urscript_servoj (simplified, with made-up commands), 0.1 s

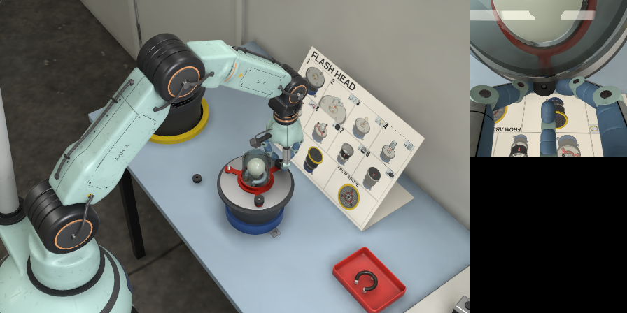R joints 0 33 88 -1 50 -60, 542 -6 147, 1 -1 -100, 49 87 -1, 25, tips 0 -25 148, 16 8 145, -16 9 145. Torso joints 271. Base. Camera -180 -851 1408, 37 55 -75, 83 -56 0
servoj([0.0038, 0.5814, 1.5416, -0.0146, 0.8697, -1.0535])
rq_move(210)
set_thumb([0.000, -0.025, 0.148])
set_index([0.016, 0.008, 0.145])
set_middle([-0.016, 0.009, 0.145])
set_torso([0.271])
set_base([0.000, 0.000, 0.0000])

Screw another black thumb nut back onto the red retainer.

servoj([-0.0081, 0.5456, 1.6187, -0.0117, 0.8366, -1.0395])
rq_move(217)
set_thumb([0.000, -0.019, 0.145])
set_index([0.016, 0.009, 0.145])
set_middle([-0.017, 0.009, 0.145])
set_base([0.000, 0.000, 0.0009])
